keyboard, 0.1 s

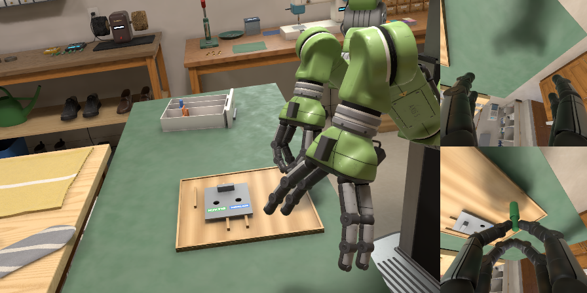R 94 452 733, -32 87 -37, 73 -3 -69, 6, tips 19 -8 145, 18 14 145, -18 4 146, -18 -6 146. L 83 382 445, -42 87 -27, 54 0 -84, 126, tips 18 74 147, 18 -74 147, -18 -75 147, -18 74 147. Base. Camera 551, -6 46 88, 99 13 0

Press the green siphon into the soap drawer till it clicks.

R> a11 r3 w24 e4 l1 x6
